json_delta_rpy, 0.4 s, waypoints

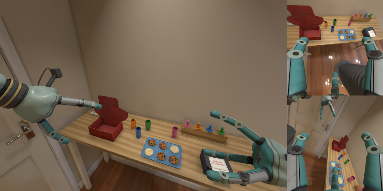R 362 -84 406, 17 98 -10, 98 -17 0, 142, tips 0 -82 147, 71 41 147, -71 41 147. L 339 327 431, 65 -20 -73, 22 -87 44, 142, tips 0 82 147, 71 -41 147, -71 -41 147. Base. Head 17 26. Camera 112 28 651, 86 26 -43, 29 -96 0

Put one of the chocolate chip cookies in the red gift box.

{"right": {"position": {"x": -0.3, "y": 1.0, "z": 0.7}}, "left": {"position": {"x": -0.4, "y": 0.8, "z": 0.5}, "rotation": {"roll": 0.0, "pitch": -0.1, "yaw": 0.0}}, "base": {"forward": 79.0, "left": 68.7, "turn_left": -1.6}}
